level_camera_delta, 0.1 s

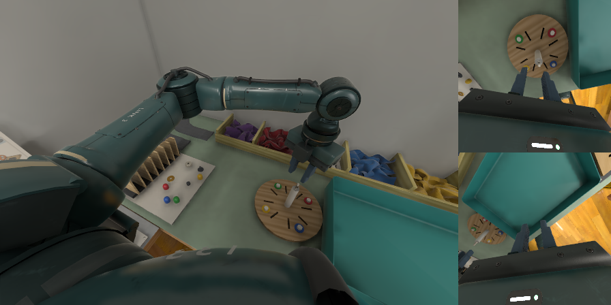R 466 226 59, -1 100 -1, 56 0 -83, 24. L 190 324 266, 0 100 0, 55 0 -84, 30. Base. Head 26 43. Camera 1327, 0 68 73, 100 0 0

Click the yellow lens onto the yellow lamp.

R500500500 L468493512500498500500 B500500500 E500499
